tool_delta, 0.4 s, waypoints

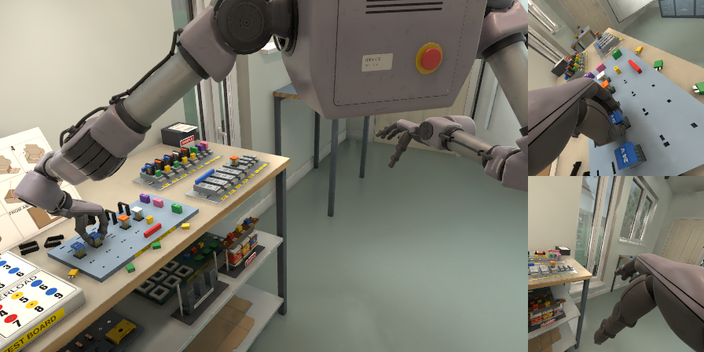R 346 444 1073, -48 81 35, -4 -42 91, 96, tips 15 -12 123, 26 105 124, 5 106 125, -16 106 122, -40 102 103. L -484 616 903, 0 100 0, -50 0 -86, 16, tips 15 -31 124, 22 -62 125, 5 -62 125, -11 -40 61, -27 -38 56. Base. Camera 655, -1 44 90, 100 3 0

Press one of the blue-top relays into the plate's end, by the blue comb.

R500500500i500500500r500500500 L500500496500500500485t505465483i498519492m500519491r500499496l500499497 B500500500
